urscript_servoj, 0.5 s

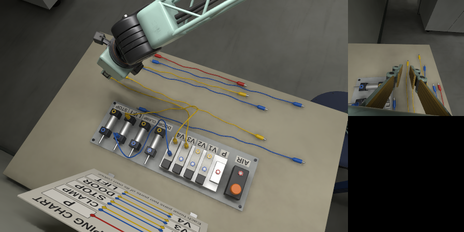R joints -33 61 58 -38 40 67, 1087 516 167, 57 -11 -81, -16 -99 2, 27. Torso joints 145. Camera 647 814 839, 22 -31 -92, -90 -42 -8
servoj([-0.5694, 1.0673, 1.0049, -0.6676, 0.7026, 1.1636])
rq_move(217)
set_torso([0.145])

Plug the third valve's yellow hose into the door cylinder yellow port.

servoj([-0.4980, 1.2331, 0.8068, -0.5802, 0.6539, 0.9921])
